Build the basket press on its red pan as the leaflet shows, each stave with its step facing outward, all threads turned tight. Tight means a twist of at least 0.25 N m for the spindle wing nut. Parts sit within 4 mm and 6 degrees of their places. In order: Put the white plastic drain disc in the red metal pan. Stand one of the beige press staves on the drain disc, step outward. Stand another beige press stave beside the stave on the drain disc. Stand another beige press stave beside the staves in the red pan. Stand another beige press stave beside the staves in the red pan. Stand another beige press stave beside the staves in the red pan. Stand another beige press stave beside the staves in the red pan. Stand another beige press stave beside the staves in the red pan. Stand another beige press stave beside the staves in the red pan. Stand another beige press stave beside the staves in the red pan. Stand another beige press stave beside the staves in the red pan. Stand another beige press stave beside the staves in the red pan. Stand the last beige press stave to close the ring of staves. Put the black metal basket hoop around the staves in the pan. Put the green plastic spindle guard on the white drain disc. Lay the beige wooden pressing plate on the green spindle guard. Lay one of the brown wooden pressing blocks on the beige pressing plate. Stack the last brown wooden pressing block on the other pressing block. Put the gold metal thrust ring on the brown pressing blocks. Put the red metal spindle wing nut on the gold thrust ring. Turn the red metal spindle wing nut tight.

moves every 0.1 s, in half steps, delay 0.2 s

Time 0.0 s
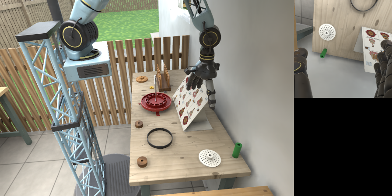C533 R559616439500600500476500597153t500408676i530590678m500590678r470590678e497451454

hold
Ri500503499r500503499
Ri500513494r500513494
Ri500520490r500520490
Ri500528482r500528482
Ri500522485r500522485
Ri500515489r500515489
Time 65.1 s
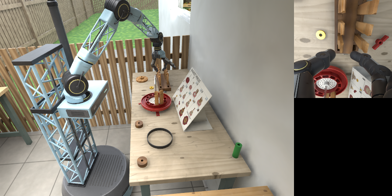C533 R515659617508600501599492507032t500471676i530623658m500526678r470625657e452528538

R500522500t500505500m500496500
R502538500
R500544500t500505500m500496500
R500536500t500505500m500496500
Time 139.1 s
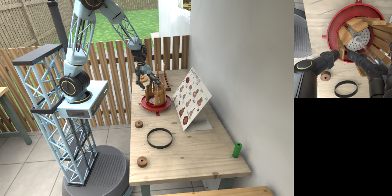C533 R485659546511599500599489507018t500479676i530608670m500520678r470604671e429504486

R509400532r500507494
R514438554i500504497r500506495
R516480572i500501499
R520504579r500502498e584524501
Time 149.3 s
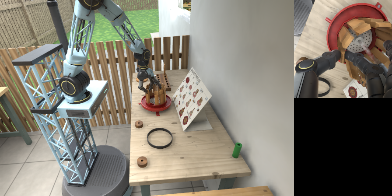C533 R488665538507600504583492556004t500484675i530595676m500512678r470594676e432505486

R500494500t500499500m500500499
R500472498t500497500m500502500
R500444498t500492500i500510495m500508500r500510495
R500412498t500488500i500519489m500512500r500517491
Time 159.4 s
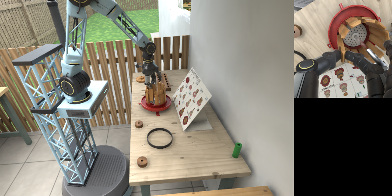C533 R495654531504600508544491590003t500485675i530595676m500512677r470594676e424502483

R500534500
R500530500
R500526500
R500516500
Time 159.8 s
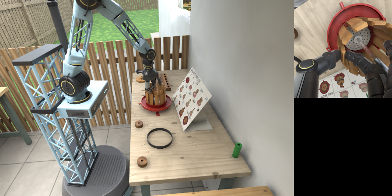C533 R495662532504600508544491590003t500485675i530595676m500512677r470594676e430505483

hold
hold
R498502498t500510496m500485493
Rt500503499m500495498
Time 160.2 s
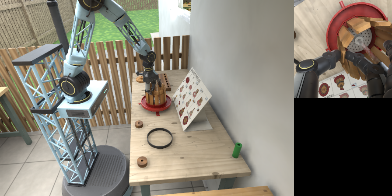C533 R495664532505600508544491589003t500486675i530595676m500512677r470594676e433506483

R500504500t500499500m500501500
R500504500
R500500500t500499500
R500492500t500499500m500500499
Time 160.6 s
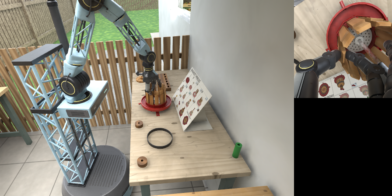C533 R495665532505600508544491590007t500484675i530595676m500514678r470594676e433506483

R500472500t500497500i500502499m500503500r500502499
R500446500t500492500i500511494m500508500r500511495
R500412498t500488500i500517491m500512500r500516491
R502388498i500517490m500510500r500521488
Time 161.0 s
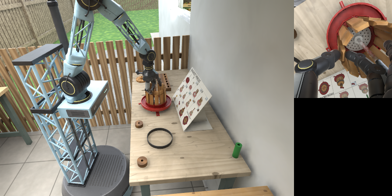C533 R495659531505600508544491590012t500481675i530597675m500517678r470597675e428504483

R502378488i500515490r500519487
R503388472i500514490r500514490
R510438432r500508493
R517494393498500504500i500507495r500505496
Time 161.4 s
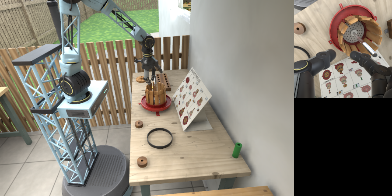C533 R495635529505600508543490590032t500472675i530618663m500526678r470619661e406497487

R518534375
R516550379i500501499
R514558384496500502500
R516562383494500502500i500502498e550518440
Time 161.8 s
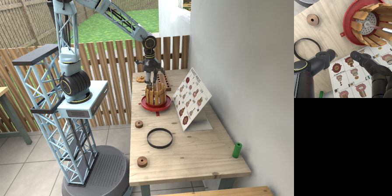C533 R498637508504600508543491590032t500471675i530623658m500527678r470625657e406497484

R517566385e550522436
R515568390496500500500e550526436
R515572392494500500500i500503497e552532438
R515578396e556536438
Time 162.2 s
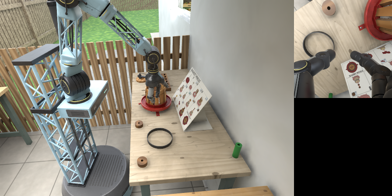C533 R502652480502600506543494590032t500471675i530622659m500527678r470625657e419502468

R513586404496500500500e562540438
R511590416494500500500e564546442
R508586438e561544456
R505574462
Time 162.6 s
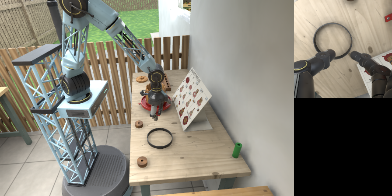C533 R504668462501600504543496590032t500471675i530622659m500527678r470625657e428509457

R501552482
R502532494496500500500
R500514500
hold
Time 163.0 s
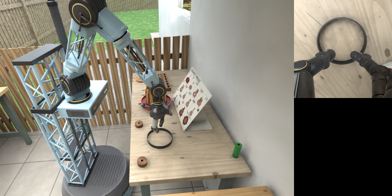C533 R506682454500600502544498590032t500471675i530622659m500527678r470625657e440518449

hold
hold
Rt500499501m500501501
Rt500486504i500503497m500514503r500499500
Rt500456503i500501498m500534503r500497501
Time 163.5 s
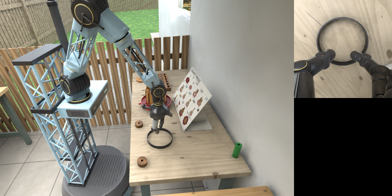C533 R505683454500600501543499590032t500471675i530622659m500527678r470625657e441518449

Rt500433494i500499499m500569493r500497501
Rt500425481i500502497m500570485r500496502
Rt500445479i500496501
Rt500466480i500501497m500529485
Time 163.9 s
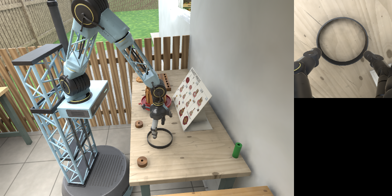C533 R505683454500600501544499590124t500426679i530618662m500573680r470621659e441518449

Rt500484488i500498499m500517490
Rt500492494i500503496
Ri500502498
Rt500497498
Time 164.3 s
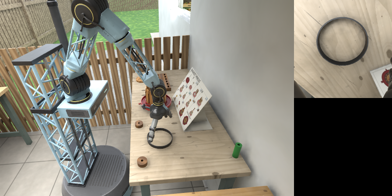C533 R505683454500600501544499590153t500383658i530617662m500617661r470619660e441518449

R500504500t500505504i500498501m500498501r500497502
R502520500t500508507i500494503m500494503r500494503
R502538500
R502560498t500506505i500495503m500495502r500495502
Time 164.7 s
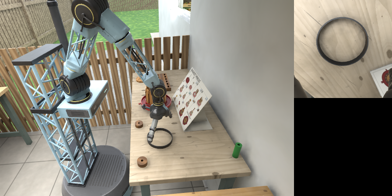C533 R506683454500600501544499590153t500382658i530617661m500617661r470618661e441518449

R502568500t500507505i500495503m500495503r500495503
R502558500t500507505i500495504m500495504r500495504
R500536502500500498500i500496503m500495504r500495504
R498514500t500505504i500495504m500495504r500495504
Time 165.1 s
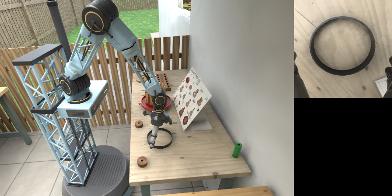C533 R506696454500600502544499590153t500390664i530610665m500610665r470611664e450525448

Rt500504503i500494504m500495504r500495504
Rt500505504i500495504m500495504r500495504
Rt500506504i500495504m500495504r500495504
Rt500506504i500496503m500494504r500494504
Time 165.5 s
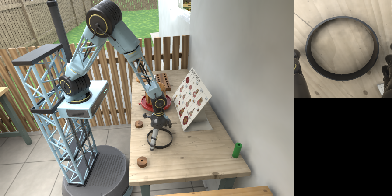C533 R506699454501600502544498590153t500395669i530604669m500605669r470605669e454527447

Rt500508505i500494504m500494504r500494504
Rt500507504i500494504m500493504r500494504
Rt500507503i500494503m500494503r500494503
Rt500506502i500494503m500494503r500494503
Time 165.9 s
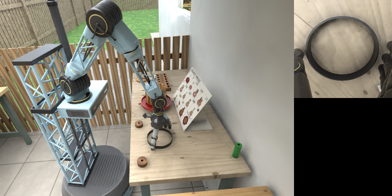C533 R506699454501600502544498590153t500403674i530598674m500597675r470598674e453527447

Rt500503501i500494503m500495503r500494503
Rt500495498m500496502
Rt500494497i500496501m500496501r500496501
Ri500496501m500495501r500496501
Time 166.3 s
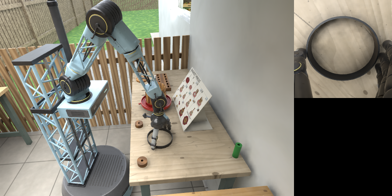C533 R506699454501600502544498590153t500408676i530592677m500592678r470592677e453527447

Ri500494500m500501500r500495500
R500500500i500495500m500502500r500495500
Ri500495500m500502500r500496500
Ri500495500r500496500
Ri500495500r500496500
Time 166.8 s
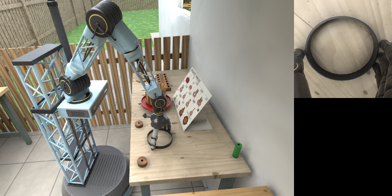C533 R506699454501600501544498590153t500402673i530584678m500591678r470584678e454527447

Ri500501500r500496500
Ri500502500r500496500
Rt500503502i500499500m500499500r500501500
Rt500513506i500494501m500496502r500498501
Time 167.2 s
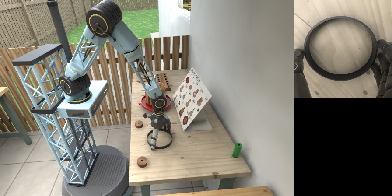C533 R506699454501600501544498590153t500402673i530583678m500591678r470580678e454527448

Rt500519508i500491502m500493503r500495502
Rt500521508i500491502m500492503r500491502
Ri500490502r500490502
Rt500518506
R500494502
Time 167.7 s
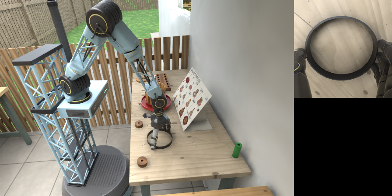C533 R506699454501600501544499590153t500407675i530580678m500587680r470581678e454527448

R500470502
R500440508i500489502
R499406524
R499390542
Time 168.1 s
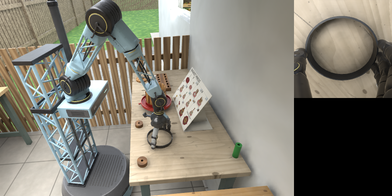C533 R506697454501600501544499590153t500408676i530581678m500587679r470581678e452526448

R500388564
R498394580t500516505m500494502r500489502
R497404592
R497412600
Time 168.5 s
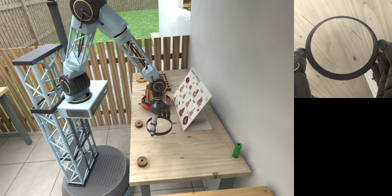C533 R506675463501600501544498590153t500408676i530581678m500588679r470581678e437513456

R497418604
R497422608
R495424612
R497426614
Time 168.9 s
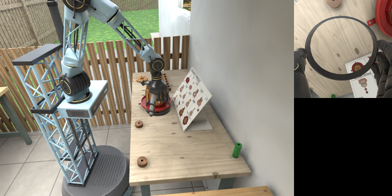C533 R505656484501600501544499590153t500407675i530580678m500587679r470581678e425504469

R497428614
R497430614
R497432614
R498436616
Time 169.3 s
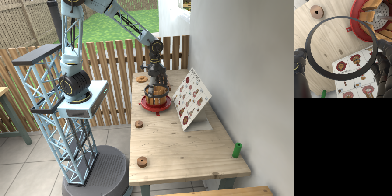C533 R504640508501600501544499590153t500407675i530580678m500587679r470581678e416500481

R498444620
R498464616
R497498594e538512507
R498524564t500515506i500488503
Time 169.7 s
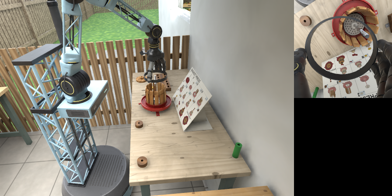C533 R503626536501600501544499590153t500407675i530580678m500587679r470581678e415499489

R501530530
R498522510
R498510502
R500502500
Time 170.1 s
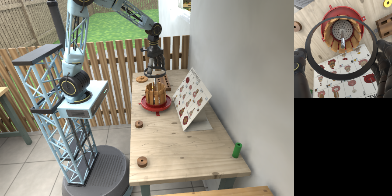C533 R503630548501600501544499590153t500407675i530580678m500587680r470580678e423501489

hold
hold
R500520500
R500544502
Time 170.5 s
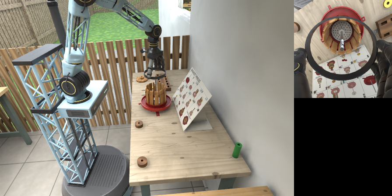C533 R503631548501600501544498590153t500406675i530580678m500587680r470580678e423501489

R502574502
R500590500
R498586498500500500500
R498568498
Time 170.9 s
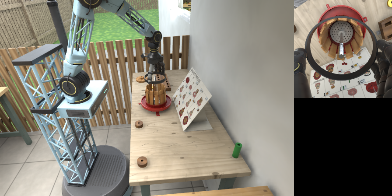C533 R503646548501600501544499590153t500406675i530580678m500587680r470580678e433505489

R498546500
R498532500t500515505i500489502
R498526500
R498526498
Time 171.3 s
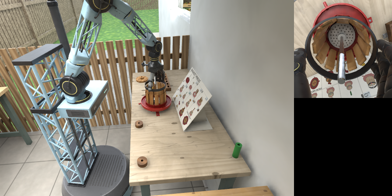C533 R503657548500600501544499590153t500406675i530580678m500587680r470580678e440509490

R500526498
R500524500
R500514502
hold
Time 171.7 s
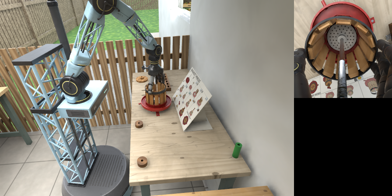C533 R503663548501600501544499590153t500406675i530579678m500587680r470580678e444511491

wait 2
R500502498t500507503i500495502m500498501r500495502
Rt500499500i500499500m500499500r500500501
Ri500501500m500501500r500501500
hold
Rt500500501i500501500m500501499r500501499
R500496500t500499500i500501500m500501499r500501500
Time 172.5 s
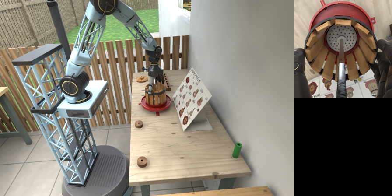C533 R503664548501600501544499590153t500404674i530580678m500587679r470581679e445512491

R500476500t500496497i500504500m500505497r500505500
R500454500t500494495i500513498m500511494r500509499
R500440500t500490493i500517495m500514492r500516495
R500440500t500489493i500517493m500514491r500517493
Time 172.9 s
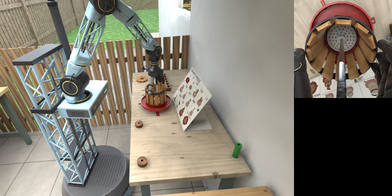C533 R503662548501600501544499590153t500403674i530583678m500589678r470583678e444511491

R500456500t500492494i500512493m500511492r500514492
R500474500t500496497m500506496r500508495
R500488500t500499499m500502499
Rt500501501m500499501
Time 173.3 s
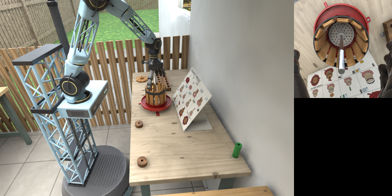C533 R503651548501600501544498590153t500393667i530601672m500604669r470601672e436507490

hold
hold
Rm500499501
Rt500502501i500503498m500497502r500504498
